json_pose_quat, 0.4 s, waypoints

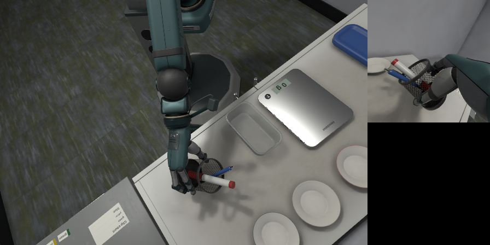R 202 -688 99, 37 -32 -87, -28 -94 22, 74, tips 15 1 126, 21 91 128, 4 89 125. Camera 301 -777 671, -25 36 -90, 97 16 -20
{"arm": {"position": [0.202, -0.688, 0.099], "rotation": [0.140, 0.961, -0.114, 0.212], "gripper": 0.074, "thumb": [0.015, 0.001, 0.126], "index": [0.021, 0.091, 0.128], "middle": [0.004, 0.089, 0.125]}}

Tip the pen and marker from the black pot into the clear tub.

{"arm": {"position": [0.233, -0.668, 0.108], "rotation": [0.097, 0.992, 0.057, 0.062], "gripper": 0.059, "thumb": [0.016, 0.023, 0.127], "index": [0.021, 0.082, 0.129], "middle": [0.004, 0.077, 0.123]}}
